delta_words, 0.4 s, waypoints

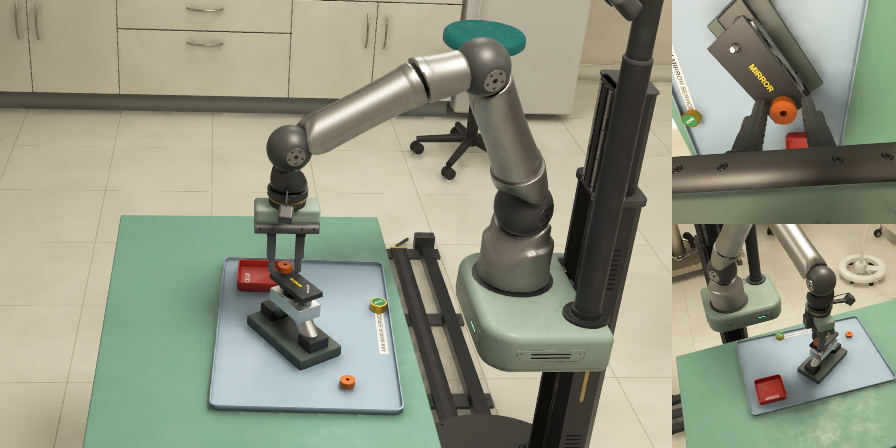R -31 961 1634, 0 100 0, -100 0 -9, 35. Camera 1106, 3 47 88, 100 -6 0

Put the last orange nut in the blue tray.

R down 1 away 1 cw 50
